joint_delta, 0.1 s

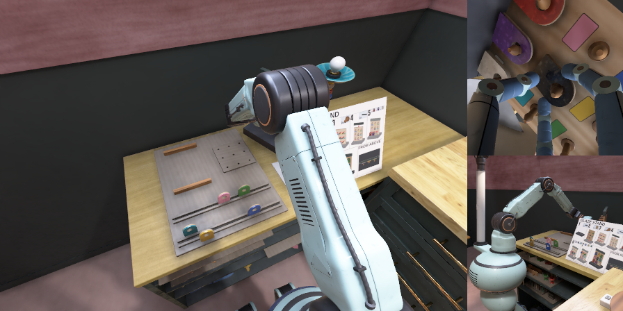R joints 4 43 85 -85 53 120, 634 -248 157, 32 -82 -47, 30 -39 87, 38, tips 0 -17 147, 29 15 150, -28 15 149. Torso joints 270. Base. Camera 45 180 697, 61 -25 -75, -38 -92 0

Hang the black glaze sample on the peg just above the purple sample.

R508487487569470433485t500500500i494500499m506499499 B500500500
